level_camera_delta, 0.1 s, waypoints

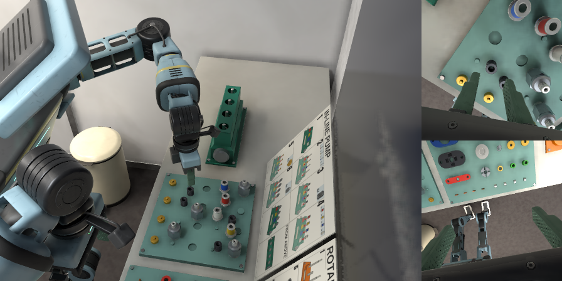R -197 604 346, 0 100 0, -17 0 -99, 110. L -70 902 800, 1 100 0, 27 -1 -96, 35. Base. Camera 982, -1 69 72, 100 1 0

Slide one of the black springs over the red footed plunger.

R501500500501500500500 L501520500500500500500 B500500500
